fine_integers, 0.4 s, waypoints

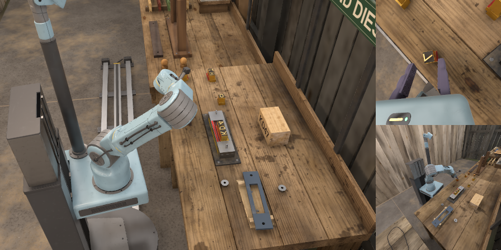R 410 218 77, 43 48 -77, 75 -66 0, 45. Base. Camera 82 -1012 1084, 21 70 -68, 96 -28 0
41002,21839,7660,-24716,-11218,-9020,4465,0,0,0

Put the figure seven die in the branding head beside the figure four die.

41276,23523,3840,-24763,-11313,-8903,4465,1,-1,2
